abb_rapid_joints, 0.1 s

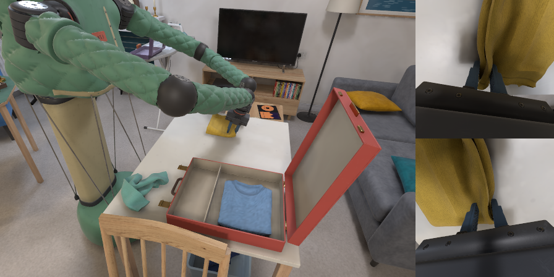R joints 77 15 -105 85 92 -72 -21, 725 98 18, -22 5 -97, 98 0 -22, 27. L joints 53 44 -71 96 74 -91 -42, 726 227 17, -21 -5 -98, -98 1 21, 20. Torso joints 752. Base. Camera 815 -924 668, -17 81 -57, 97 23 3
T_ROB_R: MoveAbsJ [77.4,15.5,-104.9,84.7,92.1,-72.2,-21.4], vmax, fine, tool0;
T_ROB_R: g_MoveTo 26.6;
T_ROB_L: MoveAbsJ [53.2,43.6,-70.7,96.2,74.2,-91.0,-41.6], vmax, fine, tool0;
T_ROB_L: g_MoveTo 20.2;
Set_torso [752.1];
Set_base [0.0,0.0,0.0];

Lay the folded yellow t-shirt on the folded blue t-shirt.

T_ROB_R: MoveAbsJ [77.2,15.5,-104.9,84.6,92.3,-72.2,-21.6], vmax, fine, tool0;
T_ROB_R: g_MoveTo 18.6;
T_ROB_L: MoveAbsJ [53.1,43.5,-70.8,95.9,74.6,-91.3,-41.8], vmax, fine, tool0;
T_ROB_L: g_MoveTo 15.6;
Set_base [0.0,-0.1,0.0];
